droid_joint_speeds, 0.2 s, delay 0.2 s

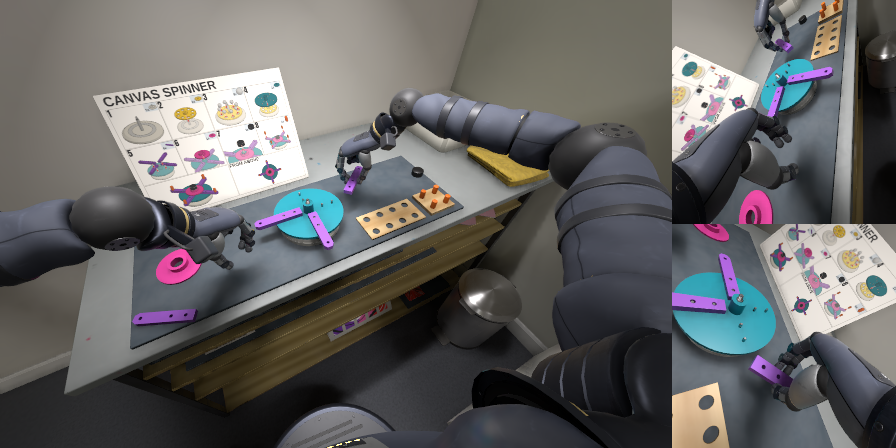R joints 94 50 -98 78 112 -53 -32, 632 -244 937, 0 -1 -100, 60 80 -1, 18, tips 15 30 124, 24 63 125, 7 62 125, -10 42 56, -22 42 51. L joints 94 46 -94 124 68 -57 42, 463 67 951, 0 -1 -100, -72 69 -1, 31, tips 15 -24 125, 24 -70 125, 7 -70 125, -10 -40 66, -21 -39 59. Torso joints 644. Base. Camera 125 -25 1354, 64 -22 -74, -32 -95 0

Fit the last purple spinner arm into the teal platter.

[0.23, 0.02, -0.27, 0.49, -0.81, 0.20, 1.50, 0.97, 0.000, 0.000, 0.000, 0.000, 0.000, 0.000, 0.000, 0.000, 0.000, -0.004, 0.008, -0.006, 0.000, 0.000, 0.000, -0.05, 0.63, 0.03, 0.44, -0.31, -0.30, 0.51, 0.67, 0.000, 0.000, 0.000, 0.000, 0.000, 0.000, 0.000, 0.000, 0.000, 0.000, 0.000, 0.000, 0.000, 0.000, 0.000, 0.000, 0.000, 0.000, 0.00]
